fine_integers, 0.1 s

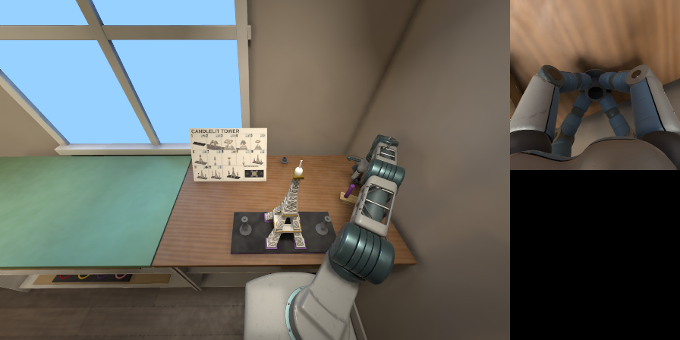R 658 -421 37, 7 -5 -100, 34 -94 7, 21, tips 0 -20 156, 21 0 156, 0 21 156, -19 0 157. Base. Head 0 45. Camera 21 163 754, 71 0 -71, 0 -100 0
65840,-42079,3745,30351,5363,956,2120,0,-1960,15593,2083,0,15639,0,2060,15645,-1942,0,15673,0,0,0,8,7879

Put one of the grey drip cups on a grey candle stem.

65851,-42087,4767,30347,5363,961,618,0,385,14189,-1472,0,13123,0,-1561,13110,1769,0,13043,8,2,2,11,7885
